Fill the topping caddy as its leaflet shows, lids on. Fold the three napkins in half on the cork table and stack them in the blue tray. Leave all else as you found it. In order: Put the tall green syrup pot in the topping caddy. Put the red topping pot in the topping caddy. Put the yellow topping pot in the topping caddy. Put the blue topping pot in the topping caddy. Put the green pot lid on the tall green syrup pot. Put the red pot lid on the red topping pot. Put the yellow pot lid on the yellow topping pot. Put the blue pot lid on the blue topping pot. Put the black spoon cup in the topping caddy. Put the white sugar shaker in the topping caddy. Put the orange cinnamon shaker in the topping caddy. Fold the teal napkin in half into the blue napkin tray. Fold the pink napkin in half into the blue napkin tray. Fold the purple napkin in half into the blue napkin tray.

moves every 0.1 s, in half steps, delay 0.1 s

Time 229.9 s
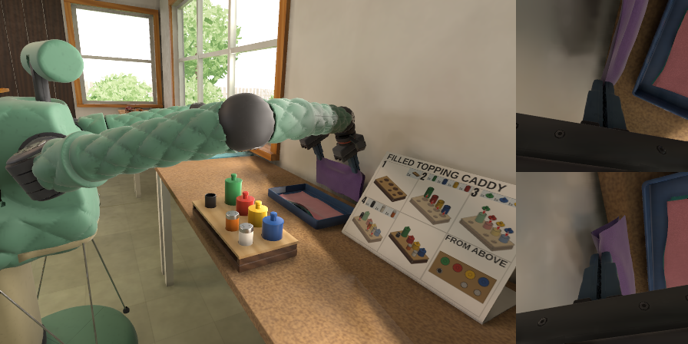C516 R595572507544587522423549460002e490516397 L572572551544587522422549461002e432534590

R503498500500500497500 L504498499500500497500
hold
R497494500
hold
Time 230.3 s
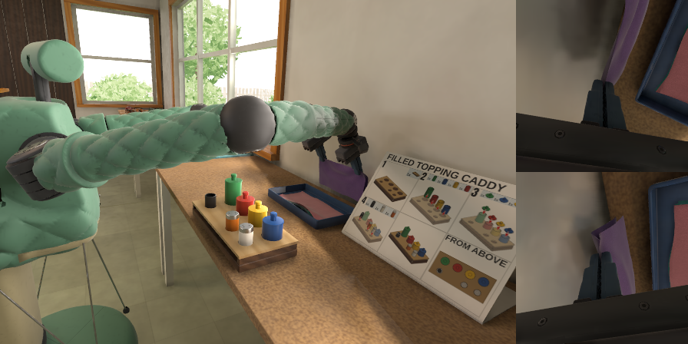C516 R597572507545586522423550460002e490516397 L574572551545586523423550461002e433535590

hold
hold
R496494501 L494496503
R496494504
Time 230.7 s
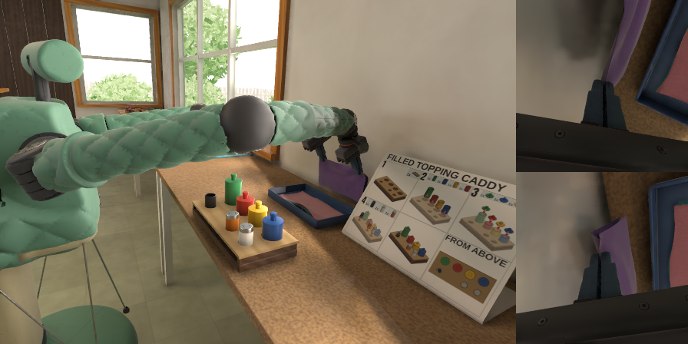C516 R597572507545586522423550460002e490516397 L574572551545586523423550461002e433535590

hold
hold
hold
hold
